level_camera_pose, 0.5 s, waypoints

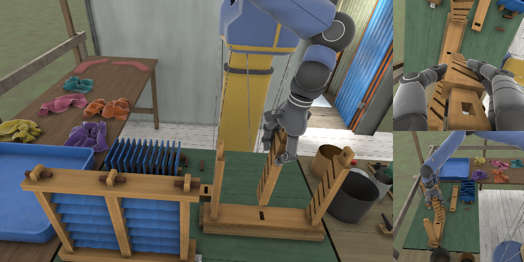R 261 480 554, -9 99 7, -15 -8 98, 46, tips 0 -35 177, 15 26 176, -15 40 179. Base. Camera 1613, 2 59 81, 100 -4 0
R565620389491599507485492598046t500500500i500500500m500500500 B500500500

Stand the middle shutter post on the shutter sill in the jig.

R570621381491599506485493599030t500515496m500477495
